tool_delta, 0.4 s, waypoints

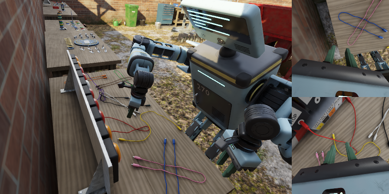R -34 515 595, -25 97 5, 7 -4 100, 32. L 297 458 287, -8 100 -1, -5 1 100, 32. Base. Camera 686, 5 57 82, 100 -9 0

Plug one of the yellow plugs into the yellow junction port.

R515465522501505509500 L500500500 B500500500
